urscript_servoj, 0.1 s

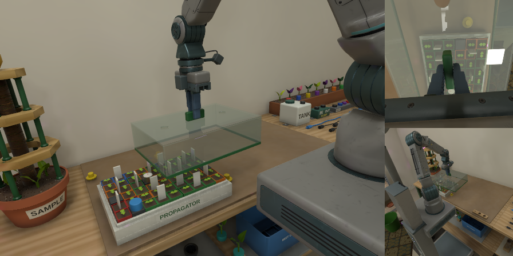R joints -68 25 -49 117 25 48 92, 439 199 1009, 1 0 -100, -100 -5 -1, 14. Torso joints 558. Camera -148 527 1206, 83 -45 -34, -50 -86 -7
servoj([-1.1874, 0.4432, -0.8497, 2.0500, 0.4404, 0.8305, 1.6064])
rq_move(223)
set_torso([0.558])

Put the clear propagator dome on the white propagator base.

servoj([-1.2746, 0.4885, -0.8266, 1.9784, 0.4652, 0.8596, 1.7566])
rq_move(235)
